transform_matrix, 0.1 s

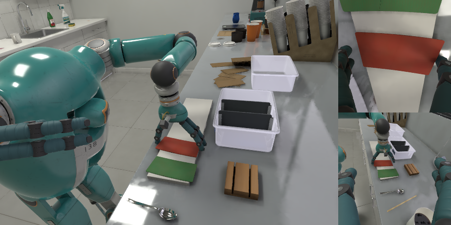R 308 -274 294, 41 87 -29, 91 -34 26, 126, tips 0 -75 146, 12 74 147, -12 74 147. L 408 54 26, 13 0 -99, -99 10 -13, 126, tips 0 79 143, 12 -77 145, -12 -78 145. Base. Camera 575 -499 482, -28 81 -51, 96 29 -8
right matrix: -0.122 0.906 0.405 0.308 0.368 -0.338 0.866 -0.274 0.922 0.255 -0.292 0.294; gripper: 0.126; thumb: 0.000 -0.075 0.146; index: 0.012 0.074 0.147; middle: -0.012 0.074 0.147
left matrix: -0.103 -0.987 0.127 0.408 -0.995 0.104 0.001 0.054 -0.014 -0.126 -0.992 0.026; gripper: 0.126; thumb: 0.000 0.079 0.143; index: 0.012 -0.077 0.145; middle: -0.012 -0.078 0.145
base: 0.000 0.000 0.000

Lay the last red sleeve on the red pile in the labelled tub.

right matrix: -0.122 0.906 0.405 0.309 0.368 -0.338 0.866 -0.273 0.922 0.255 -0.292 0.293
left matrix: -0.103 -0.994 0.041 0.412 -0.995 0.103 0.008 0.053 -0.012 -0.040 -0.999 0.019; thumb: 0.000 0.075 0.144; index: 0.012 -0.075 0.146; middle: -0.012 -0.076 0.146
